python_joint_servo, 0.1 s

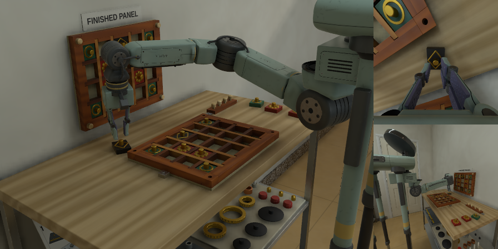R joints 19 104 -87 83 -85 95 -85, 778 216 66, 13 -7 -99, 51 86 0, 23. Torso joints 620. Base. Camera -95 995 548, 57 -73 -38, -79 -61 -3
arm.servo_j([0.326, 1.808, -1.522, 1.457, -1.484, 1.656, -1.475])
arm.gripper.move(0.023)
torso.move(0.620)
base.move(0.000, 0.000, 0.000)

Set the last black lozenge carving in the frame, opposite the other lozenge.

arm.servo_j([0.328, 1.800, -1.528, 1.463, -1.491, 1.648, -1.472])
